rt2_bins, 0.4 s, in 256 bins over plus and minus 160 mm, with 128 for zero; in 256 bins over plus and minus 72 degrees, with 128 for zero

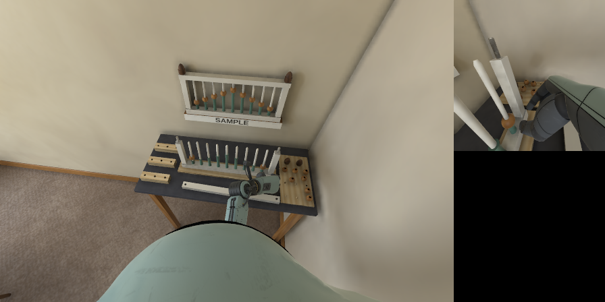R 535 -287 875, 67 -24 -70, -34 -94 -1, 15, tips 20 32 148, 21 81 150, 8 52 89, -13 48 80. Base. Head -9 53. Camera 104 -12 1687, 60 -10 -79, -16 -99 0

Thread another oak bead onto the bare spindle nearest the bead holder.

0 109 57 124 127 127 122 221 128 128 128 128 128 128 128 128 128 128 128 128 128 128 128 128 128
